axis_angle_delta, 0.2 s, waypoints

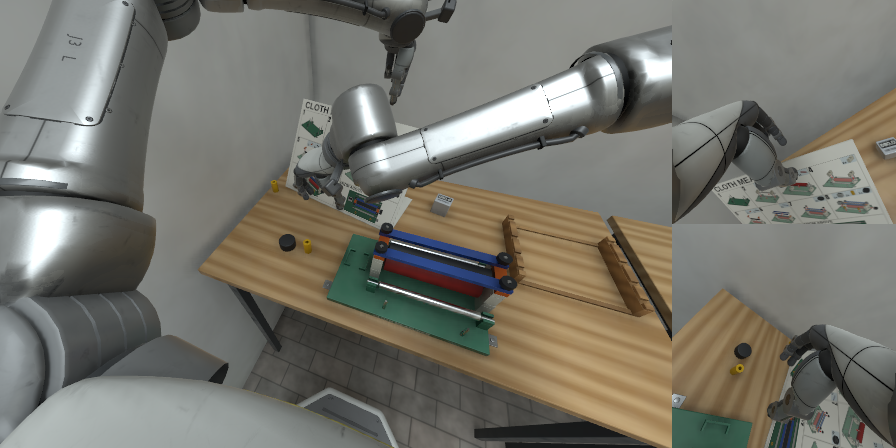R 488 197 200, 22 -8 -97, 24 97 -3, 69, tips 12 8 134, 25 94 136, 7 93 135, -11 43 71. L 765 108 341, 0 0 -100, -100 -1 0, 24, tips 14 -23 134, 16 -79 136, 7 -47 80, -11 -43 71. Base. Camera 131 29 543, 63 24 -73, 35 -94 0

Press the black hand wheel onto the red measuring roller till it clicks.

right position: -0.9 4.8 -1.0; rotation: -0.11 -0.93 -0.36 4.8; gripper: 6.4; thumb: 0.0 0.3 0.0; index: 0.0 -0.2 0.0; middle: 0.0 -0.2 0.0; ring: 0.0 0.0 0.1
left position: 0.0 0.0 0.0; gripper: 2.4; thumb: 0.0 0.0 0.0; index: 0.0 0.0 -0.1; middle: 0.0 0.0 0.0; ring: 0.0 0.0 0.0
base: 0.0 0.0 0.0
